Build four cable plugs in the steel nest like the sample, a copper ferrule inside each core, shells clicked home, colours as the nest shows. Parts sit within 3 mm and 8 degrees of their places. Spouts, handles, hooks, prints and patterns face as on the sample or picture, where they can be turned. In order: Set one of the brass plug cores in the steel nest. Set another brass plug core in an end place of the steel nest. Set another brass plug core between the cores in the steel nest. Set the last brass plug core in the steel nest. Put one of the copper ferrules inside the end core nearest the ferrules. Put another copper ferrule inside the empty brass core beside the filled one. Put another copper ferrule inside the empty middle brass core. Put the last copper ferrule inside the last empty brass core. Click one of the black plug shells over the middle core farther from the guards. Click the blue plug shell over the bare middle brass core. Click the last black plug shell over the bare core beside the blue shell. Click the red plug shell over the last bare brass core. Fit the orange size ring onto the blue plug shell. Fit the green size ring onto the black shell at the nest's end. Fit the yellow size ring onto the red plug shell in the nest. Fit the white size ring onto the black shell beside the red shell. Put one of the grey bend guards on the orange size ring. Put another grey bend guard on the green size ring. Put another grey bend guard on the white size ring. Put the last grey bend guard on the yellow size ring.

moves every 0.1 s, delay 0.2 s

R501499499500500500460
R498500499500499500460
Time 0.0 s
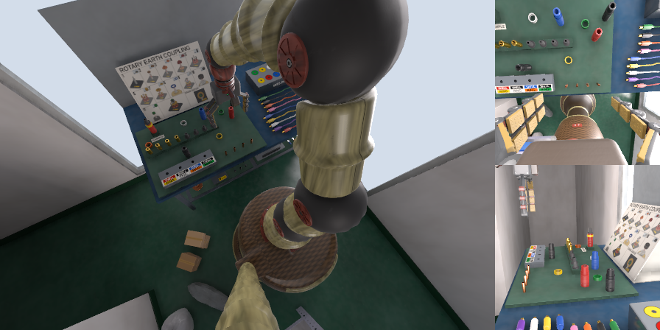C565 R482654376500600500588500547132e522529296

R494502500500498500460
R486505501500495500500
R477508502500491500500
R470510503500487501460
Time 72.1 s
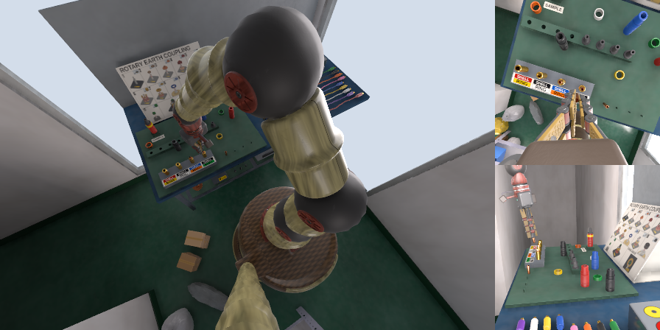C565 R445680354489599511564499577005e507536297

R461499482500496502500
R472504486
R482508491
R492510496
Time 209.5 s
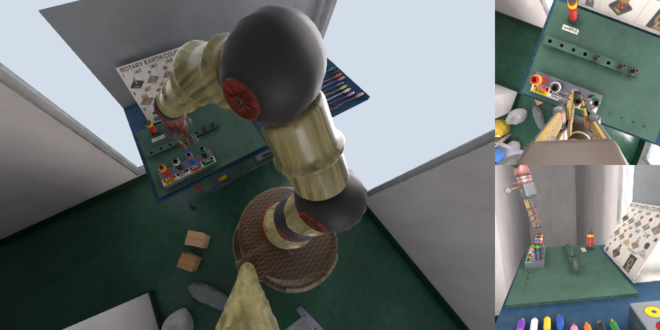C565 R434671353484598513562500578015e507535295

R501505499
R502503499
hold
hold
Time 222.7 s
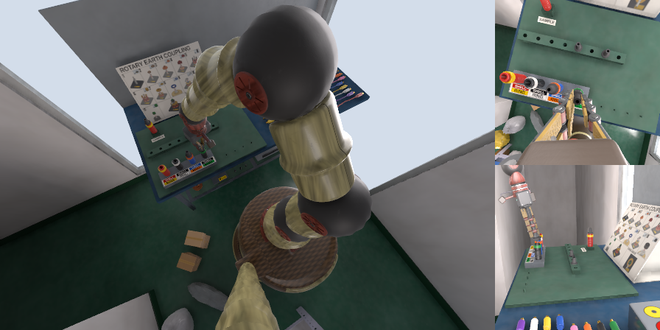C565 R448680359485597516571500570015e510536296

R502500499499500499500
R502500499498500497500
R500499501494500494500
R498500503491500492500
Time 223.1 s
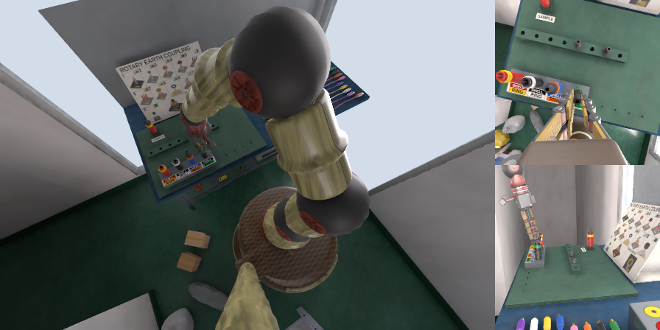C565 R449681359486598515571500570015e509536298

R498500504491500492500
R498500503494500493500
R500500500497500496500
hold
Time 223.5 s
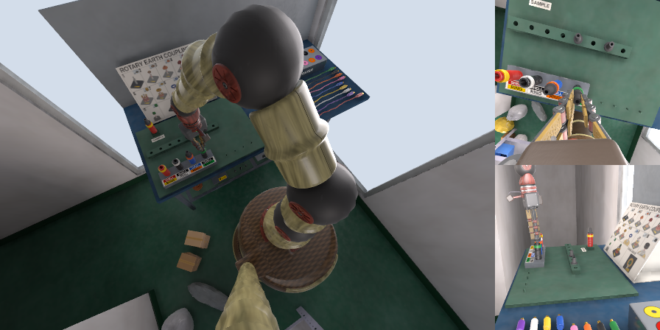C565 R448682360496600504571500570015e504539303

hold
hold
R502500500
R502504500
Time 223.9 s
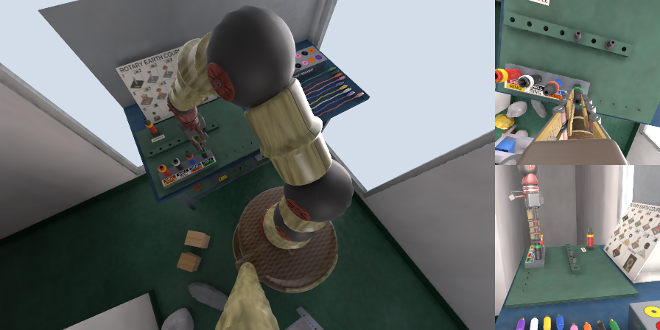C565 R447682360499600503571499570015e502540305

R502508499
R502511499
R503512498
R503512498
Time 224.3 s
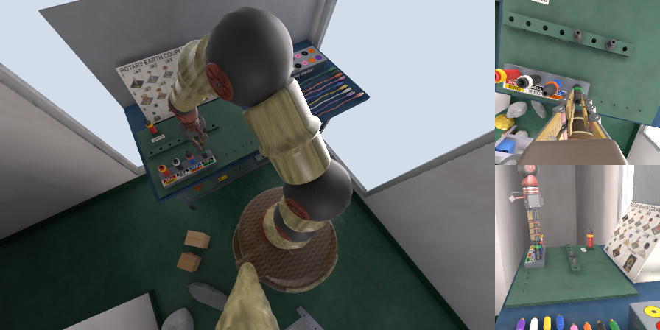C565 R447684360498600503571499570015e501540306

R504513497
R504516497
R504518496
R505518496
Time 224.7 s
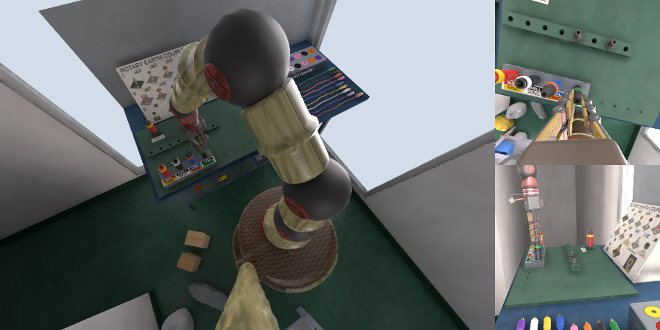C565 R447685361498600504571499570015e500541307

R505516497
R504510497
R503504498
R503499498
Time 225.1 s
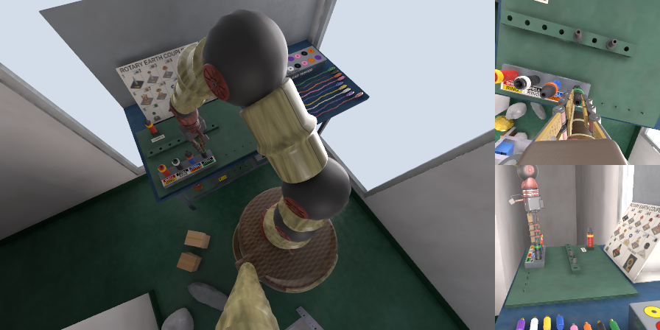C565 R446686361498600503571499570015e499541308

R502496499
R502495499
hold
hold
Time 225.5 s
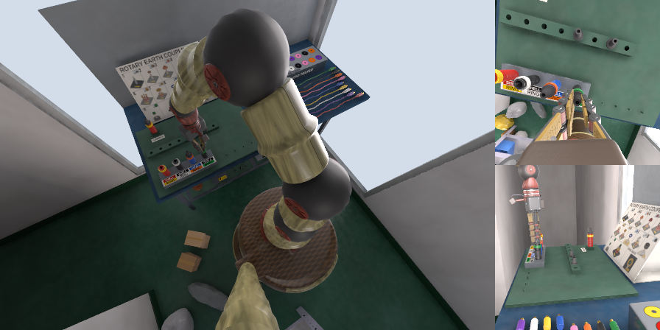C565 R448685360499600502571499570015e501541306

hold
hold
R502498500500500500511
hold
hold
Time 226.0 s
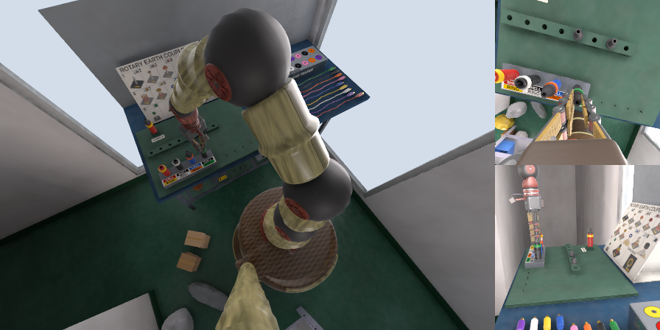C565 R448685360499600503571499570015e501541306

hold
R501498499
hold
hold
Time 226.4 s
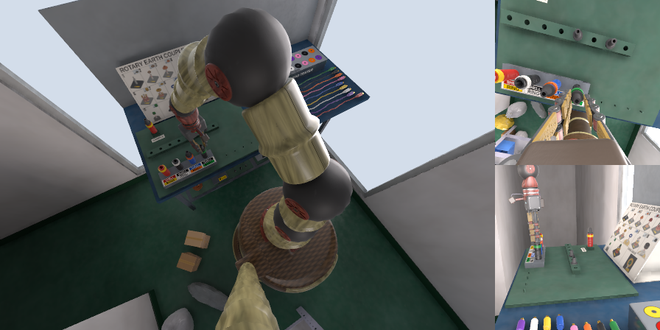C565 R448685360498600503571499570026e501540306

hold
R501495500500500500505
R501490500
R501484500
R502481500
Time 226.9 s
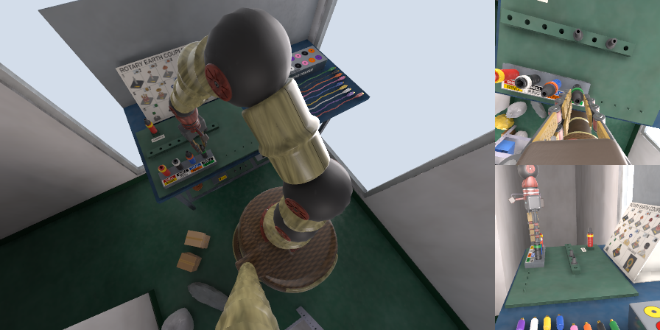C565 R447684360499600503571499570026e502540305

R501476506500501500500
R500474514499502500500
R498485530499504500500
R497501542499505500500
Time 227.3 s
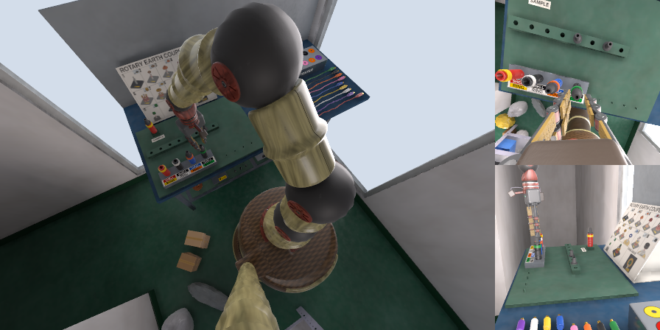C565 R447677361499600503572499570031e504538303

R496515548499506499500
R496521547499506499500
R496524544500506500500
R497526542501506500500
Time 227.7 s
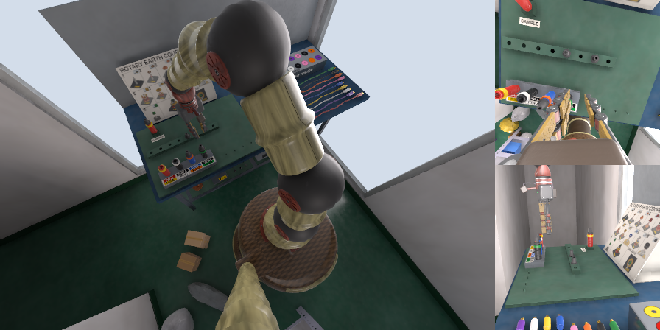C565 R445677379500600500577500564031e498545317

R498529538501505500500
R498531533
R499531524501501501500
R499528515
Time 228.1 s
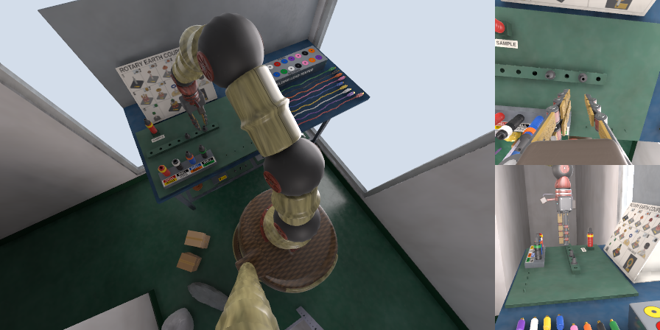C565 R444688394500600499581500559031e493553327

R500524506
R501520500
R501514499
R501509499
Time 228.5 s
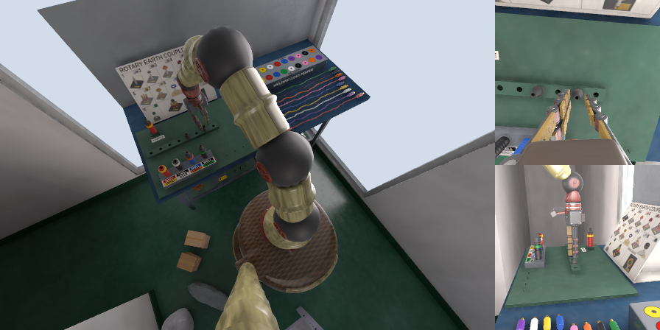C565 R443700402500600499582500558031e490562335

R501504500
hold
hold
hold
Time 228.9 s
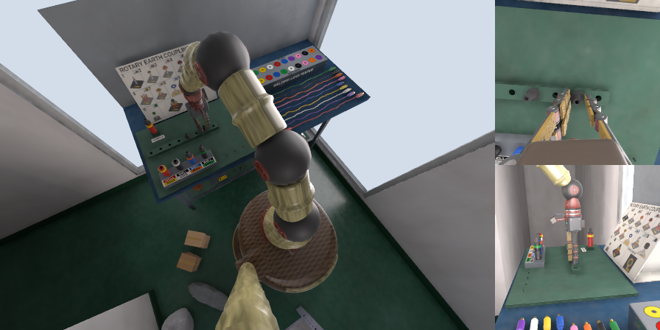C565 R443705402500600500582500558031e489565337

R502498499500500500478
hold
hold
hold
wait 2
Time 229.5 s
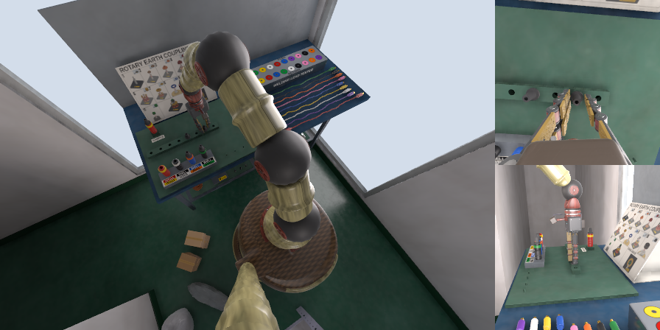C565 R443705402500600500582500558031e489565337

hold
hold
hold
hold
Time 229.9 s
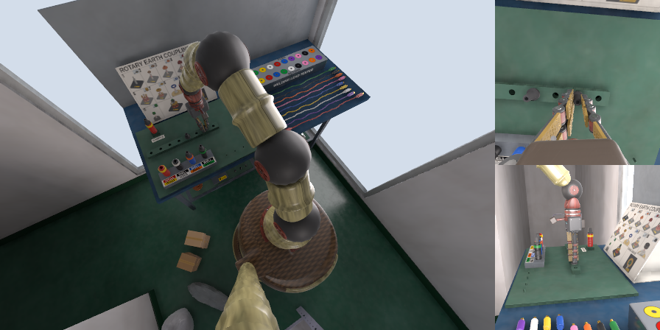C565 R443705402500600500582500558015e489565337

hold
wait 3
R501495500
R501491500
R501487499
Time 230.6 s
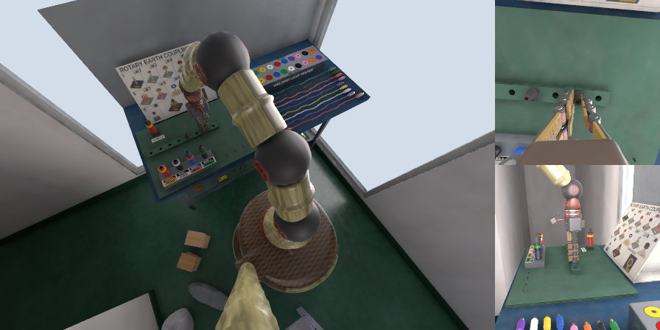C565 R443705402500600500582500558015e489565337

R501484498
R499480492500499500500
R496475485501497501500
R491472474502494502500
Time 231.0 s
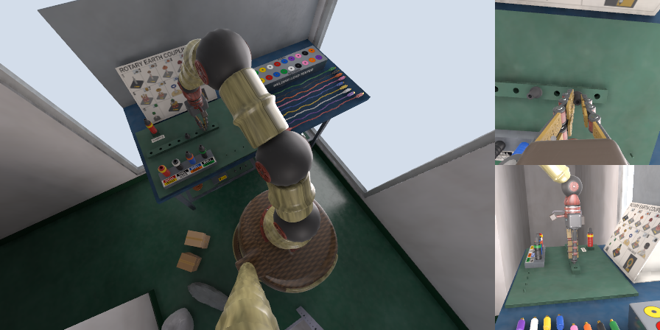C565 R443701401500600500582500558015e490562335

R488471465503492503500
R486471459503491503500
R485472457503489503500
R484473456503488504500
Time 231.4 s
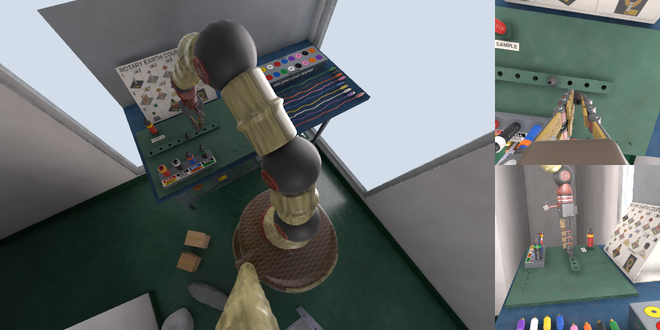C565 R439691392497600504577500564015e492553325

R484475456503488505500
R484475456503489505500
R485476456503489504500
R484477455502490504500
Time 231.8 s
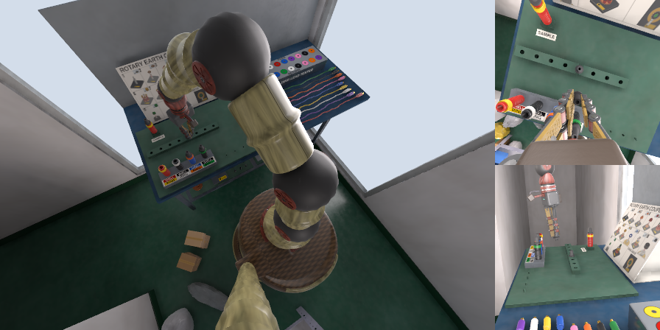C565 R432680374491599509566500576015e496544310

R484480455501492503500
R485486459500496502500
R488493464499498501500
R491502475
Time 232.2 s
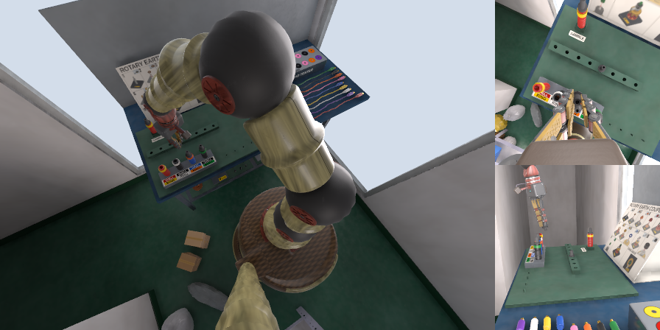C565 R424670354484598511554499584015e502536296

R495508485
R499511493
R501509497
R502506499
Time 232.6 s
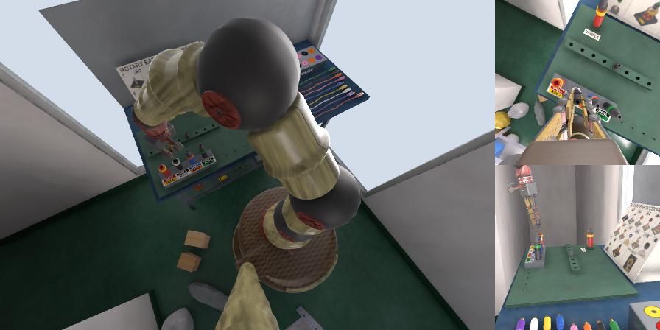C565 R420671345483598511553500585015e501537294

R502503500
R502501500
hold
hold
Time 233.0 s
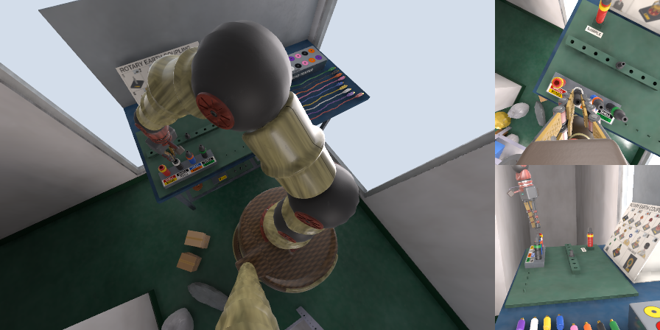C565 R420675344483598510553500585015e499538294

hold
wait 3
R501505499502500501500
R501512499
R502514498502500501500
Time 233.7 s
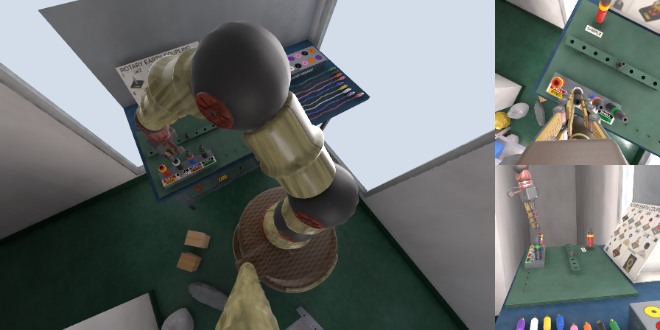C565 R420675344483598510553500585015e499538295

R501509500
R502504500
R502502499
R502501499499500499500
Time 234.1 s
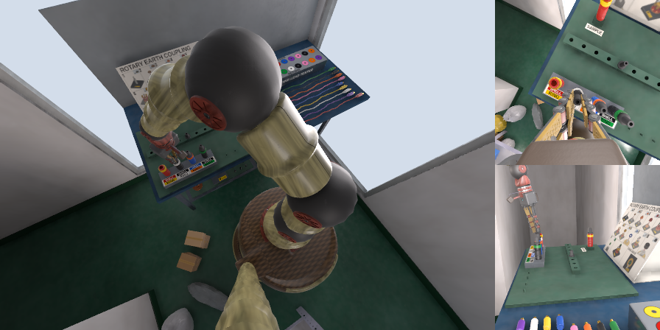C565 R420681344482598513553499585015e497539295

R502500499498500497500
R500499501496500493500
R498499502494500489500
R496500502493500490500
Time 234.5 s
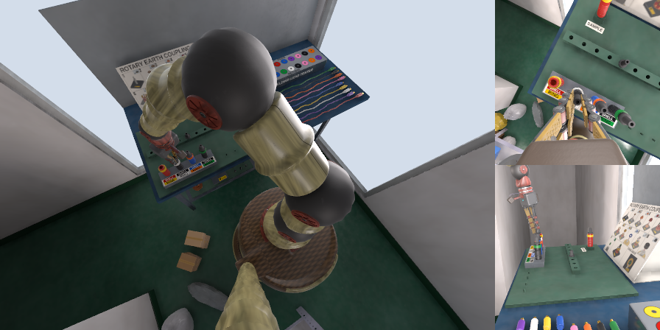C565 R420682344485598511553499585015e496540296

R497501501495501492500
hold
R502499500499500499500
R503499499
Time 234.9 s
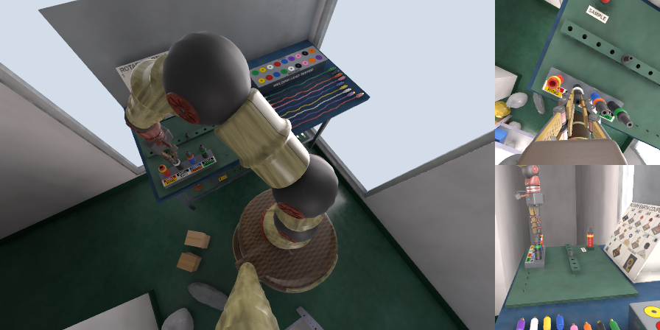C565 R419682344499600503553498584015e489544300

hold
hold
hold
R501504500
R501508500
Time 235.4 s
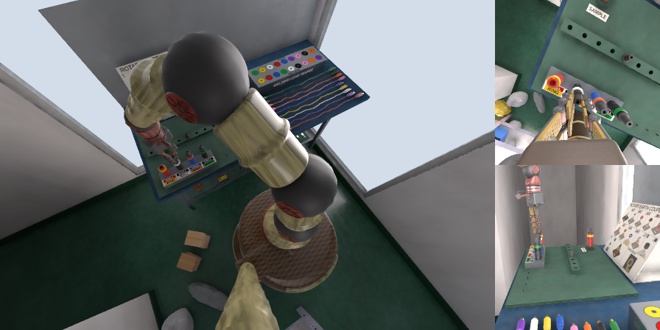C565 R419682345499600502553499585015e488544301

R503511499
R504513498
R504514498
R504514498
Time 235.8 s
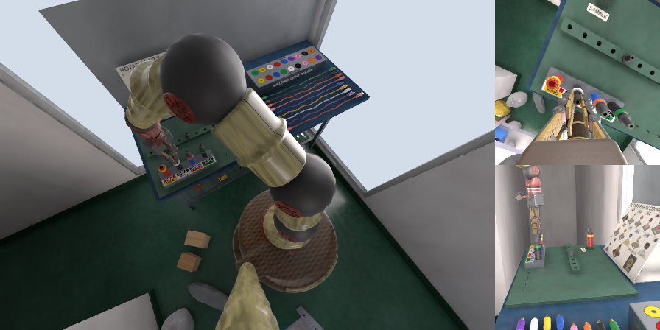C565 R418684345499600502553499585015e486545302

R505517497
R505519497
R505518497
R505516498
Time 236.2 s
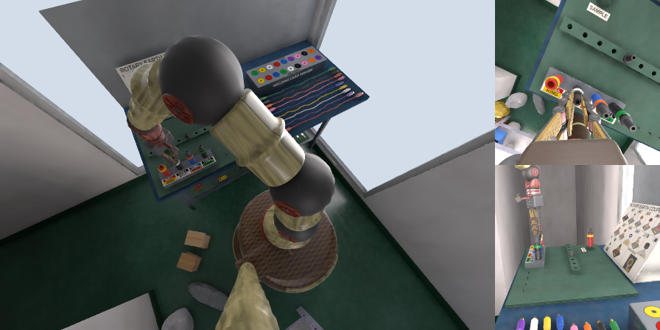C565 R418685345498600503553499585015e485546303

R505510498
R504505499
R503500499
R502496499
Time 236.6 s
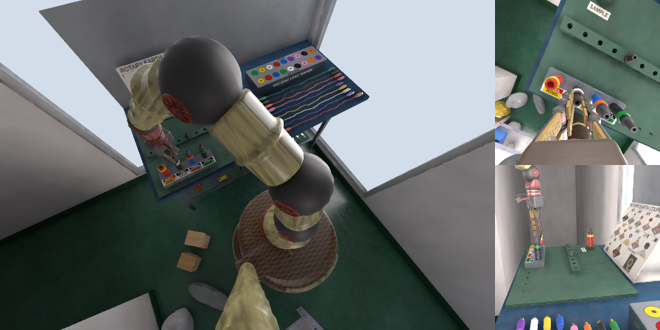C565 R418686345498600502553499585015e485546303

R502495499
hold
hold
hold
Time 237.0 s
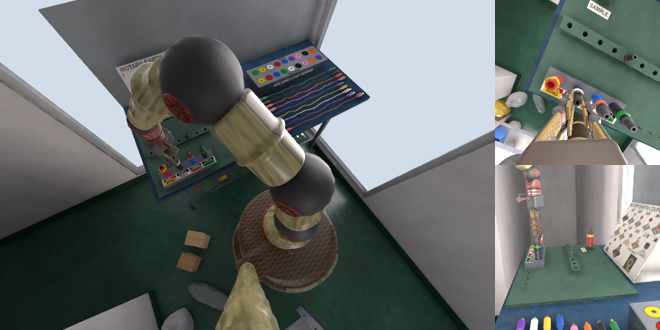C565 R419685345499600502553499585015e487545302

R502497500500500500511
hold
hold
hold
hold
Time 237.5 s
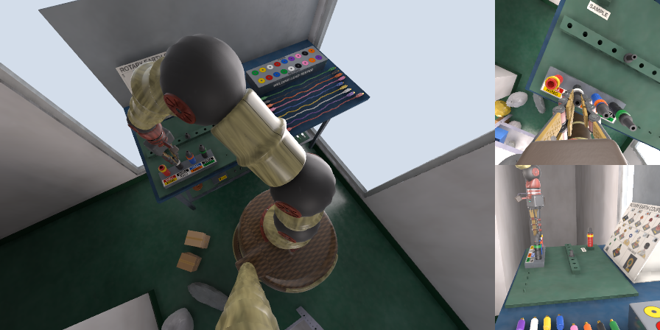C565 R419685345499600502553499585015e487545302

hold
hold
hold
R501495499501500500505
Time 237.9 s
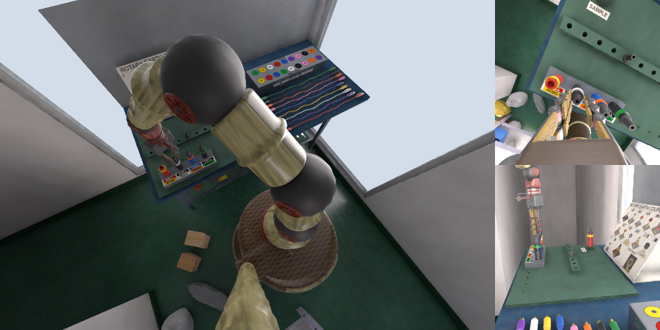C565 R419685345499600502553499585026e487545302

R502490499
R502484499500500500500
R502481501
R501479510500501500500
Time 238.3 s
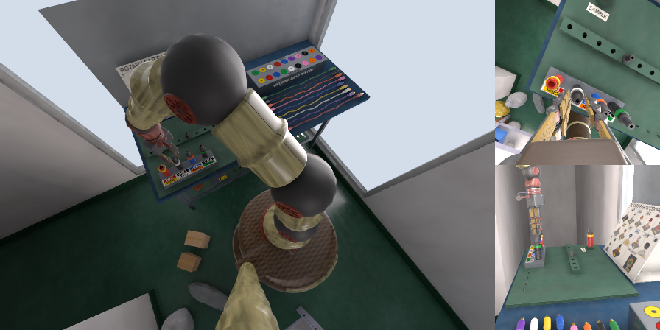C565 R419683345499600503553498585031e488544301

R502480521500503500500
R503489536499506500500
R504501546499508500500
R504511551499508499500
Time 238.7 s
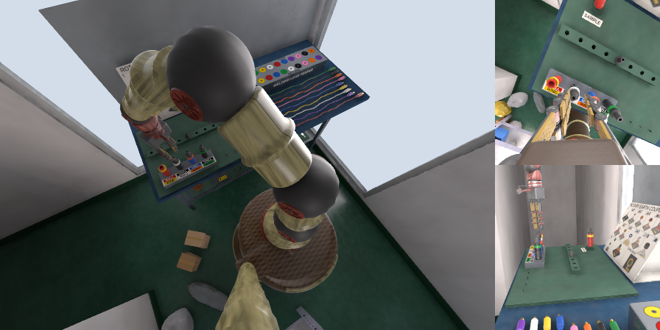C565 R419675351499600502556499583031e490543304

R503515551500509500500
R504518549500509500500
R505521546500508500500
R504527541500507500500
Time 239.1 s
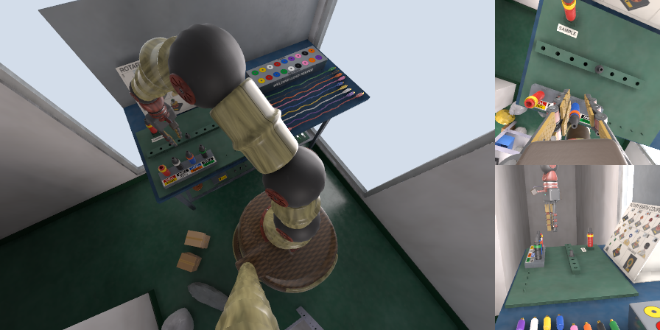C565 R420679369500600500564500577031e486548313

R503531535501505500500
R502532523
R501530512
R501526503
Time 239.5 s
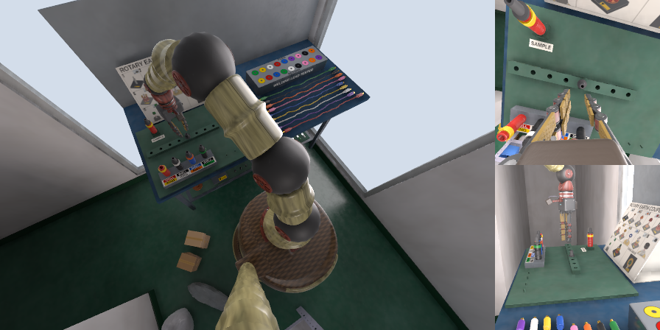C565 R422691387501600499572500570031e481559326

R502521500
R502514499
R501509500
hold
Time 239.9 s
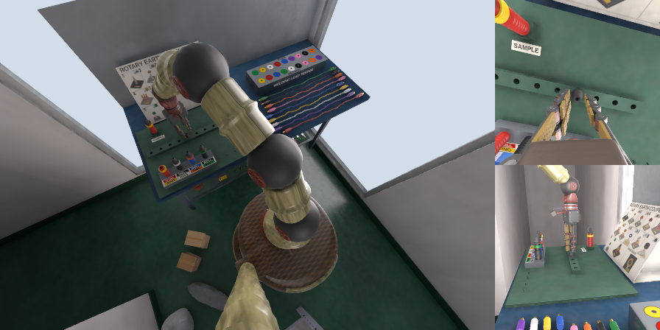C565 R422702390501600500572500569031e478566330

hold
hold
R502498499
R502498499500501501478
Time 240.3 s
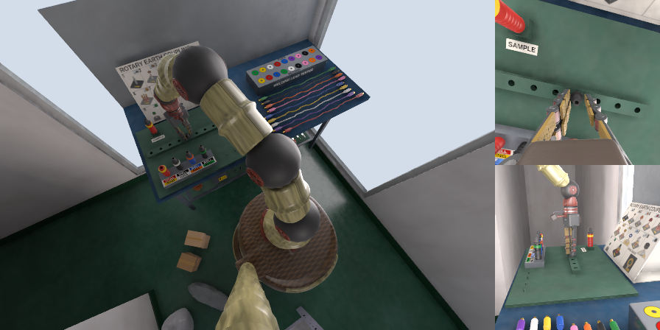C565 R422705390500600500572500569031e478567331

Re494501505
R501498500500500500500
hold
hold
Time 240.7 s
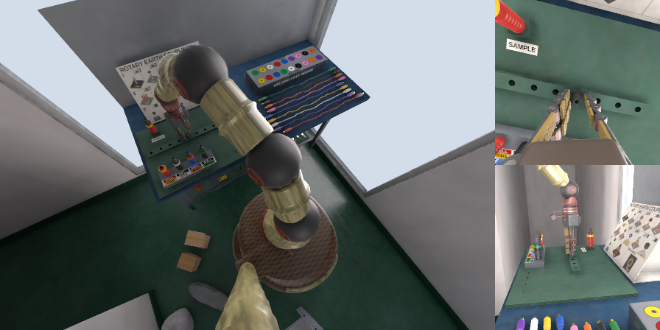C565 R422705390500600500573500569031e478567331

hold
hold
hold
hold
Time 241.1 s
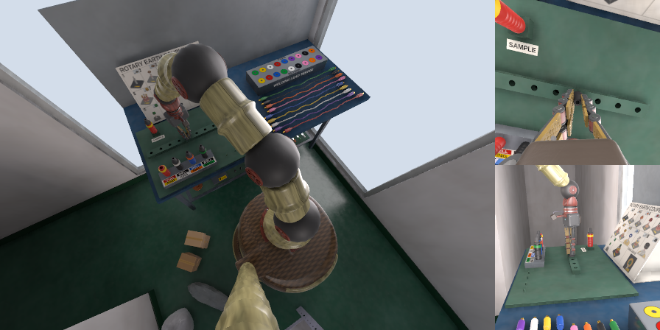C565 R422705390500600500572500569015e478567331

hold
hold
R502498499500500500492
hold
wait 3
